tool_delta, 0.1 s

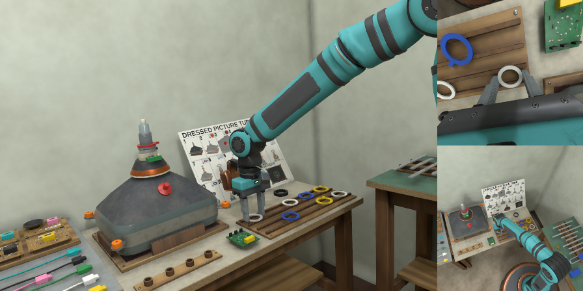R 64 410 931, 0 100 0, -81 0 -58, 50. Camera 433, -2 20 98, 99 10 0

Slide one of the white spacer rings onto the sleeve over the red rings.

R500500489500500501492
